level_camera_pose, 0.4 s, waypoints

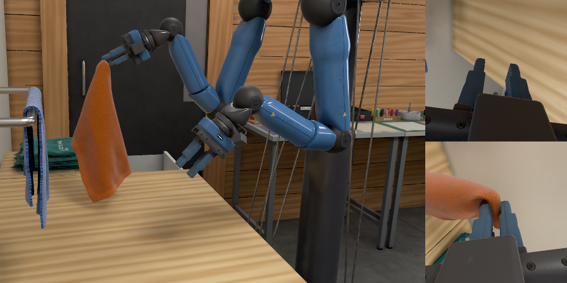R -319 118 1515, -84 45 -29, -43 -89 -15, 13. L -49 337 1133, -64 73 -22, 69 68 24, 29. Base. Camera 1384, 1 23 97, 100 -4 0
R420529629416545471457411485013 L488584533436573478569568524029 B500500500

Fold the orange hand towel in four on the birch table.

R420529629416545471457411486007 B497405500
